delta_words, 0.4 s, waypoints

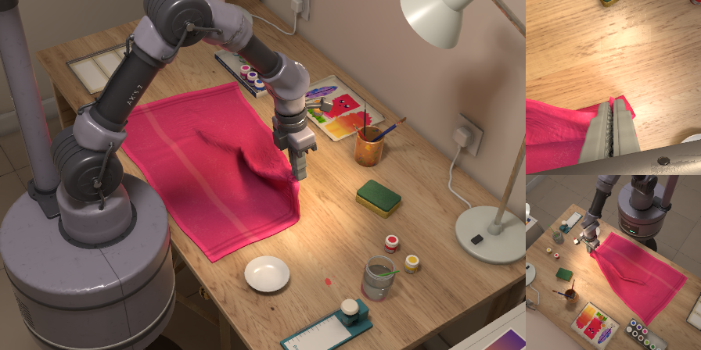R 109 1180 1213, 15 99 -2, 48 -10 -87, 4. Camera 1321, 1 70 71, 100 -2 0

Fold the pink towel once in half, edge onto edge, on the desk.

R left 52 down 1 near 33 ccw 14 tipleft 8 open 1
